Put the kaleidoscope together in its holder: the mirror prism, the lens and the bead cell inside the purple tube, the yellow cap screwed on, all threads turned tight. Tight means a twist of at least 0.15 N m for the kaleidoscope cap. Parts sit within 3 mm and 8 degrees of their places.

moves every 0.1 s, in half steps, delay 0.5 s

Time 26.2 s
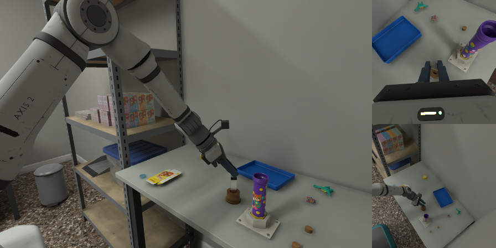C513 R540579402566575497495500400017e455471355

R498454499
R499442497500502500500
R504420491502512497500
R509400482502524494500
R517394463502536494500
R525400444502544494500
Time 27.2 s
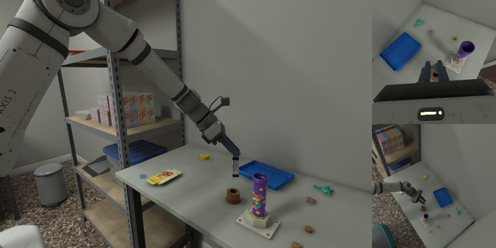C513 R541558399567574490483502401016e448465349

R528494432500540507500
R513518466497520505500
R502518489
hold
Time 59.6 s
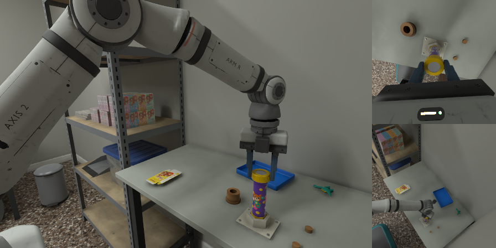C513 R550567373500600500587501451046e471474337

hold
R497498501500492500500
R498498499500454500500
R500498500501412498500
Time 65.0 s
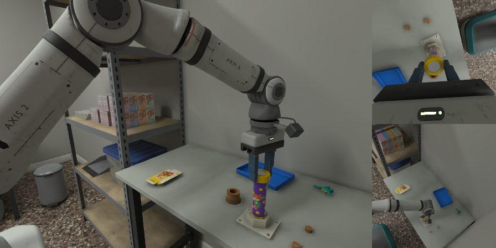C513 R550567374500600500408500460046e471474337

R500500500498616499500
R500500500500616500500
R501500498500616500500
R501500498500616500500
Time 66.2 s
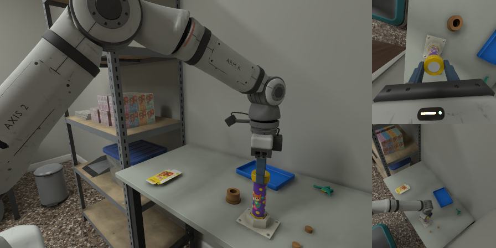C513 R550568373500600501550499587046e471474337

R500500500500614500500
R500498500500602500500
R500498500500588500500
R500500500500566500500
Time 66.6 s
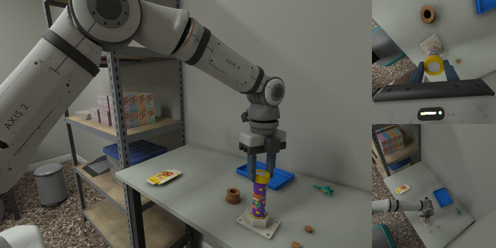C513 R550568373501600501598499521046e471474337

R498500499500546500510
R500500500500524500509
R500498500500510500500
hold
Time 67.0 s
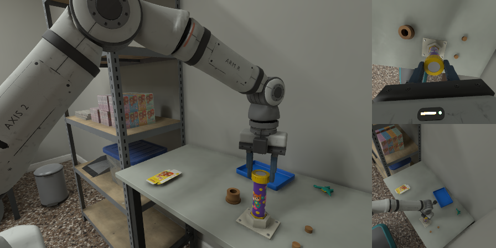C513 R550568373500600500583500444046e471474338

R498498499500492500500
R500500500500458500500
R500500500500424500500
R500500500500404500500
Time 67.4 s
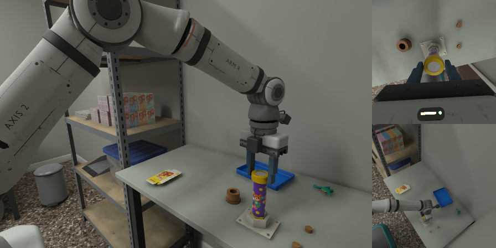C513 R550568373500600500558500419056e471474338

R500500500500400500500
R500500500500400500500
R500500500500400500500
R498498499500400500500
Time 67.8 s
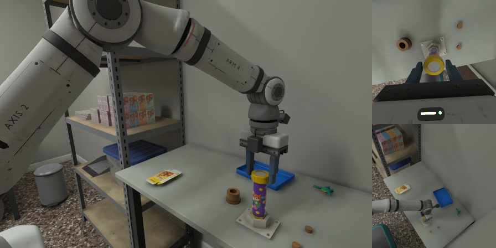C513 R550568373500600500566500425055e471474338

R500498500500400500500
R500500500500406500500
R500500500500416500500
R500500500500434500500
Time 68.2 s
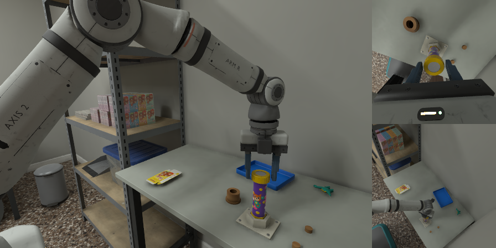C513 R550568373500600500599500486055e471474338

R501500498500454500500
R500500500499476502500
hold
hold
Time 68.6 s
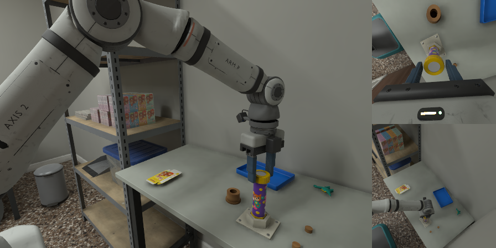C513 R550568374500600500585500553055e471474338

R498500499500500500485
hold
hold
hold
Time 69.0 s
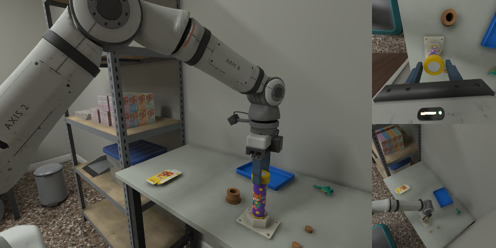C513 R550568373500600500561500579055e471474338

R501498498500506500500
R500498500500536500500
R500500500501568498500
R500500500501584498500
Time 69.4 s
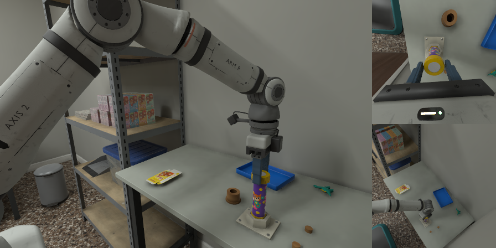C513 R550568373500600500560500580047e471474338

R500500500500588500500
R501500498500588500500
R500500500500584500500
R500500500501560498500
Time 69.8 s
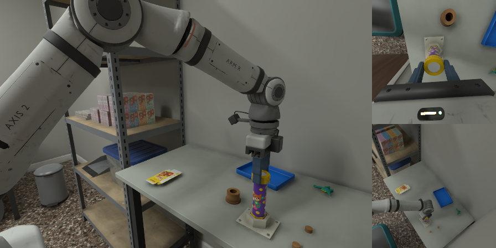C513 R550568373500600500568500574047e471474338

R500500500498532499500
R500498500498516499500
R501498498500514500500
R501498498501514498500
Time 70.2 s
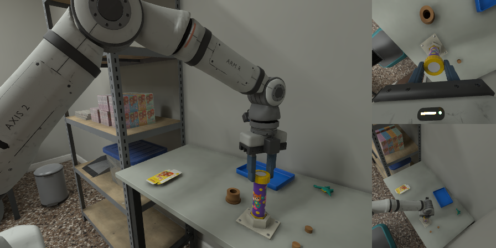C513 R550568373499600500598501521047e472474338

R500500500501514498500
R500500500498514499500
R500500500498516499500
R501500498500516500500
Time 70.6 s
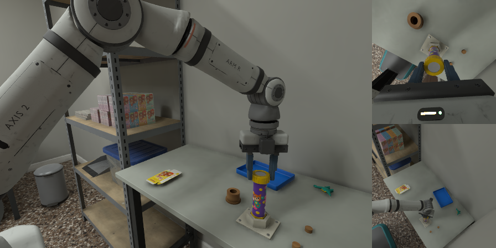C513 R550568374500600500600500490047e471474338

R501498498500514500500
R500498500500514500500
R500500500499514497500
R500500500499516497500
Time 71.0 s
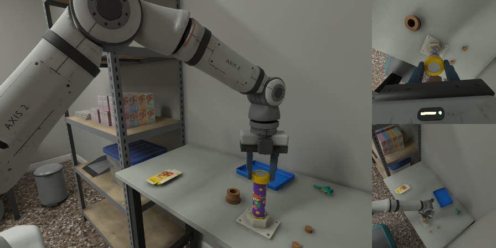C513 R550568373500600500598500480047e471474337

R500500500500500500500
hold
hold
hold
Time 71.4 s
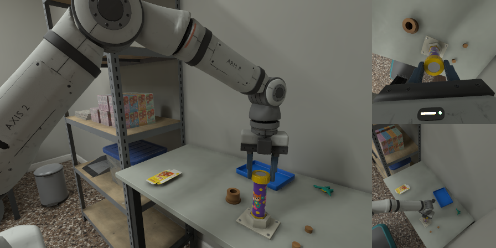C513 R550568373499600500595501470047e472474337

hold
R500500500500500500512
hold
hold
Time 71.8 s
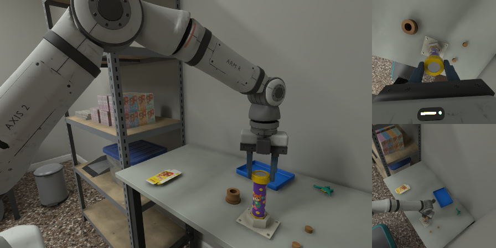C513 R550568374499600500595501468047e472474338

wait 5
R498498499500500500509
R498478499
R498452499500500500508
R497432498
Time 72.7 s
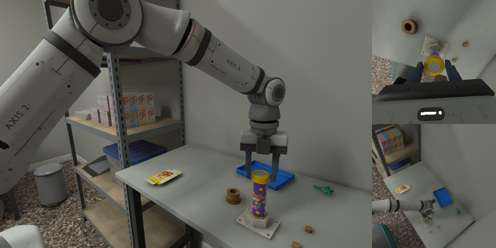C513 R550568374500600500595501468057e472474338

R492430494
R487432494
R481436492
R487452494
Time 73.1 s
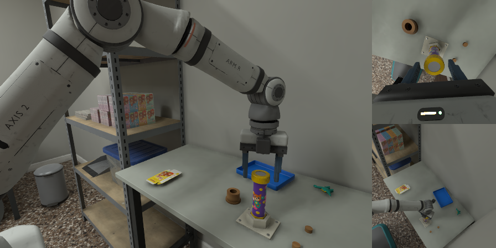C513 R550567373499600500595501468068e471474337

R495478497
hold
R500502500
hold
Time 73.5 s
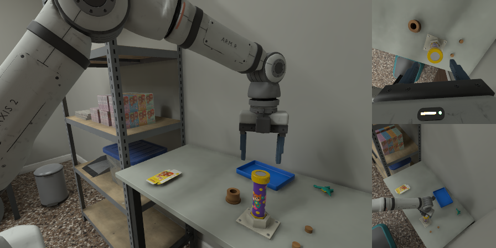C513 R548553373500600500595500468075e467470335

hold
hold
hold
hold
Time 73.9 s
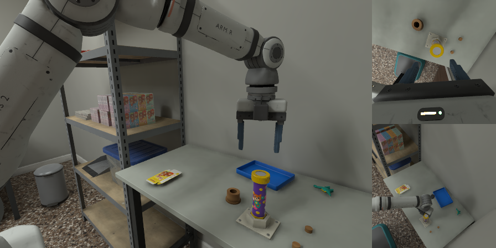C513 R547547372500600500595501468075e464468334

hold
hold
hold
hold
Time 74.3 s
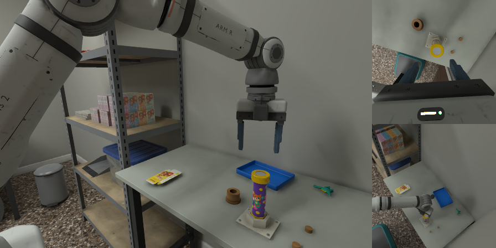C513 R546547372500600500595501468075e464468334

hold
hold
hold
hold
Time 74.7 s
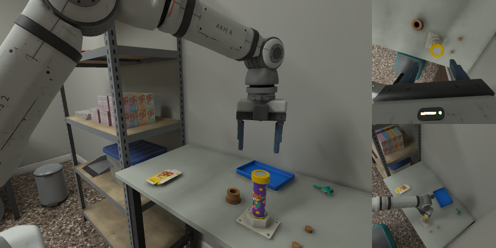C513 R546547372500600500595501468075e464468334

done
